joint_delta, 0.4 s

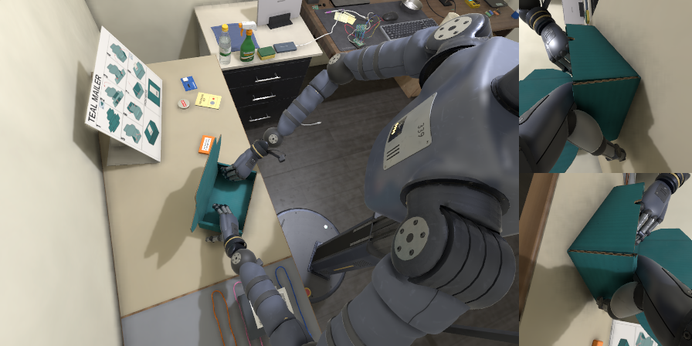R joints 38 26 -95 73 -64 -7 58, 485 -18 843, 70 12 -71, -15 99 2, 10, tips 13 35 124, 21 61 124, 4 58 126, -13 59 121, -28 59 109. L joints 5 41 -53 84 -28 1 1, 445 188 842, 73 7 -68, -11 99 -2, 91, tips 15 6 124, 27 -99 126, 4 -101 125, -13 -102 122, -27 -101 104. Torso joints 924. Base. Camera 313 380 1747, 6 -44 -90, -92 -38 12

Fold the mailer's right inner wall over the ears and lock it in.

R468501537506452507500490t506536481i500485494m501489495r501496499l500499500 L498485507472490509489504t499501500i502494496m500500500r500501500l500500500 B500500500
